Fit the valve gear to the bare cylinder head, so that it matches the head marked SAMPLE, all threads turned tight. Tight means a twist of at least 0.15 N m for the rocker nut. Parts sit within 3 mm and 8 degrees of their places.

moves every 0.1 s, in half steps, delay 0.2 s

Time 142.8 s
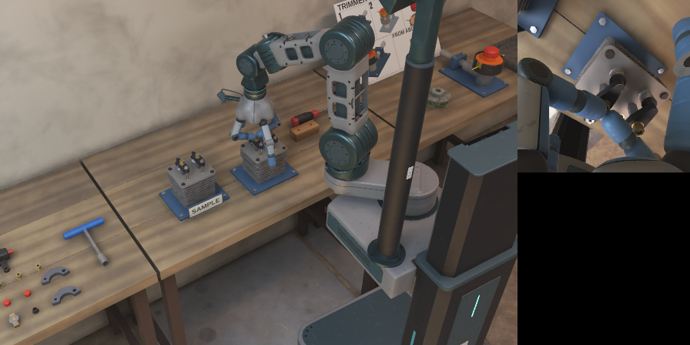C541 R494768587500600499589501545001t500490628i598500656m500510628r403500655e547670550

R500500500502542501500
R500500500501542498500
R500500500500538500500
R500500500500530500500
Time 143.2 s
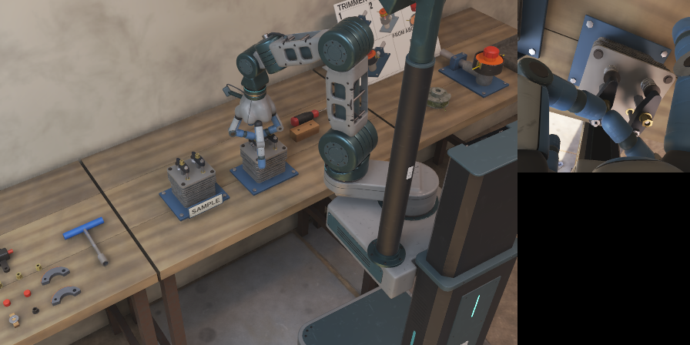C541 R494768587499600500599501512002t500490628i598500656m500510628r403500655e546670548

R500500500500520500500
R500500500500500500500
hold
hold
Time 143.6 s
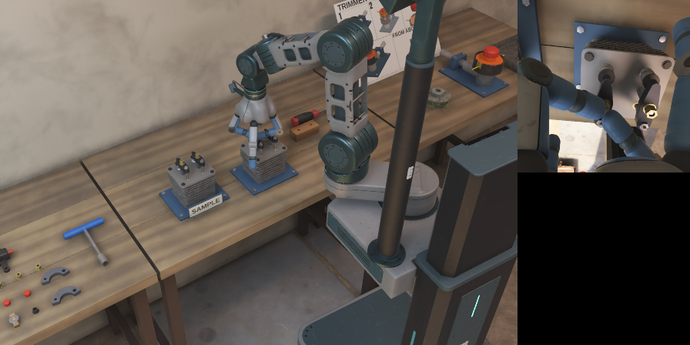C541 R494768587500600500600500490002t500489628i598500656m500511628r403500655e545671548

hold
hold
R500500500500510500500
R500500500500522500500
R500500500500528500500
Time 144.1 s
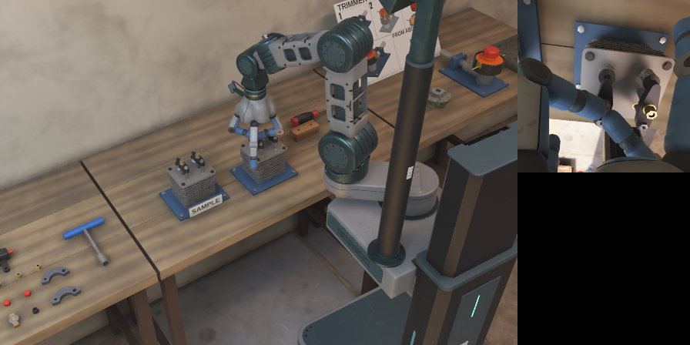C541 R494768587499600500600501493002t500490628i598500656m500511628r403500655e545670548

R500500500500526500500
R500500500500516500500
hold
hold
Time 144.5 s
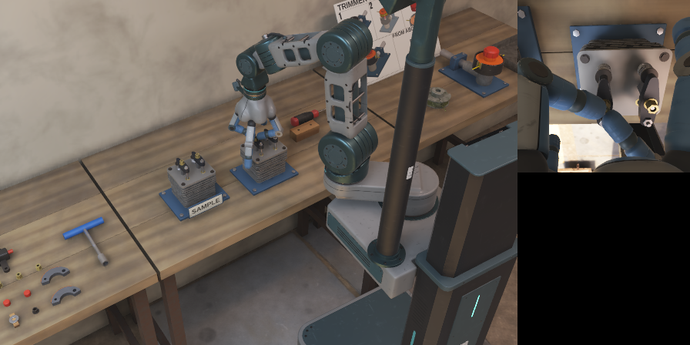C541 R494768587500600500597500477002t500489628i598500656m500511628r403500655e545671547

R500500500500512500500
R500500500500524500500
R500500500500528500500
R500500500500526500500
